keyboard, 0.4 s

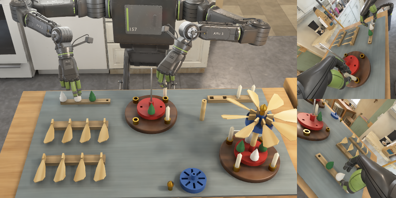R -289 928 1110, 0 100 1, 28 0 -96, 32, tips 15 23 124, 24 70 125, 6 70 125, -10 40 66, -22 39 60. L 70 883 1101, 0 100 1, 69 0 72, 5, tips 15 -37 124, 24 -56 125, 6 -58 125, -10 -43 56, -22 -42 50. Base. Camera 1008, 0 66 75, 100 0 0

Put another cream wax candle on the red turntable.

R> d2 s1 L> d2 f1 s1 x5 index 0 1 0 middle 0 1 1
